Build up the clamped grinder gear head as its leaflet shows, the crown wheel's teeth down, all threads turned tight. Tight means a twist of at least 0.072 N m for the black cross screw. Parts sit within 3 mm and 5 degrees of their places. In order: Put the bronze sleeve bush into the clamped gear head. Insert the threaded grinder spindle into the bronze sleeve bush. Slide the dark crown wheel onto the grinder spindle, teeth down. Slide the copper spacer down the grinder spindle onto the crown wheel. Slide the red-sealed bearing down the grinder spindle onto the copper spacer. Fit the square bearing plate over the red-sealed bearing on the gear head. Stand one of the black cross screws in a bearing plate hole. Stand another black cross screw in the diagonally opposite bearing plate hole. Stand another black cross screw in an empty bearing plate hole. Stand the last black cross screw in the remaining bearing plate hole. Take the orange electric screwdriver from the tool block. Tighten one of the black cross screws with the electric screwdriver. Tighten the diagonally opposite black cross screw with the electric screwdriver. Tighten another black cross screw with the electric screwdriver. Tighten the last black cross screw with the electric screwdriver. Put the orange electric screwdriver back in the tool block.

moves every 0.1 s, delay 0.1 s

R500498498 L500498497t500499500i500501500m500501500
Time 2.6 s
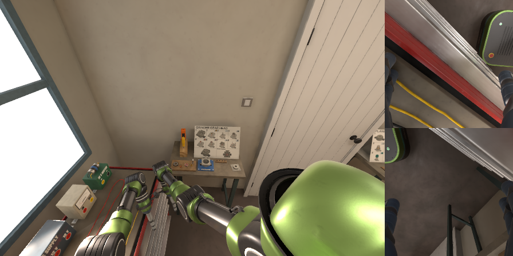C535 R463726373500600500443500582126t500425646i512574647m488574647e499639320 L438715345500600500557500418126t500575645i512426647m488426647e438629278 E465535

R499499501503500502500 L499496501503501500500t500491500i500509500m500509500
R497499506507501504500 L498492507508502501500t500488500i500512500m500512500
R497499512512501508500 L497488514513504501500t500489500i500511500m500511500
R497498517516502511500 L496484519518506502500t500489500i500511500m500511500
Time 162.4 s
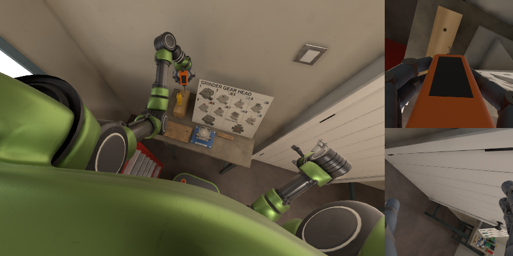C566 R634669290559564548550423541126t500425646i512574647m488574647e548654219 L487662392500600500600500499036t500527643i512474645m488475645e458639313 E520566

L529494438
L529497438500502500500
L529499438499502499500
L529499438499502499500
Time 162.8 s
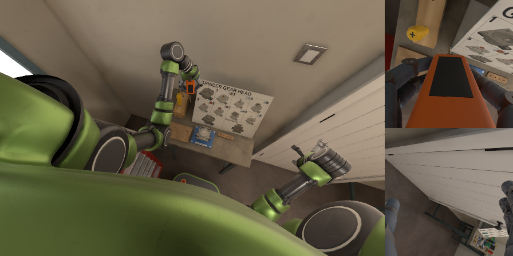C566 R634669290559564548550423541126t500425646i512574647m488574647e548654220 L496659373499600501600501497036t500527643i512474645m488475645e460646300 E520566

L529500438
L528500438499502500500
L528501438
L527507439500502500500
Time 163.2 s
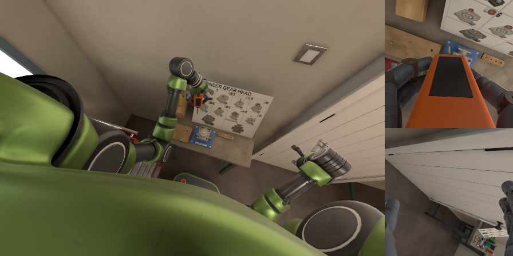C566 R634669290559564548550423541126t500425646i512574647m488574647e548654220 L506659352500600500600500495036t500527643i512474645m488475645e460651287 E520566

L527515442
L523528448500502500500
L520538456
L514542467499502499500
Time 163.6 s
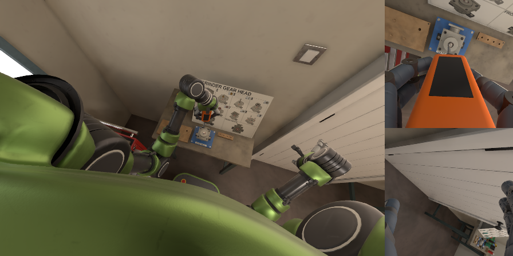C566 R634670290559564548550423541126t500425646i512574647m488574647e548654220 L516664333499600501600501493036t500527643i512474645m488475645e457654273 E520566

L510538477
L505525486
hold
hold
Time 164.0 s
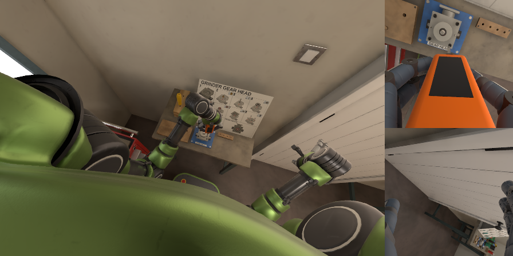C566 R634670290559564548550423541126t500425646i512574647m488574647e548654220 L520677324500600500600500491036t500527643i512474645m488475645e452655265 E520566

hold
hold
L499501499501500500500
L499504499
L500506499
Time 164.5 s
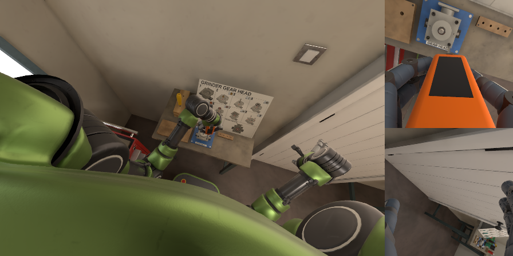C566 R634670290559564548550423541126t500425646i512574647m488574647e548654220 L520678323500600500600500491036t500527643i512474645m488475645e451655264 E520566

L500506499
L500504499
L499504499t500468487i500526491m500526491
L499504499
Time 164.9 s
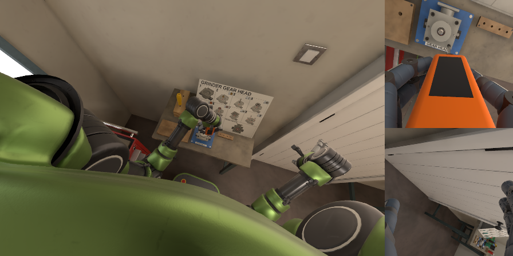C566 R634670290559564548550423541126t500425646i512574647m488574647e548654220 L520680323500600501600500491036t500527643i512474645m488475645e450655263 E520566

L498505498
L498505498
L498506498
L498507498
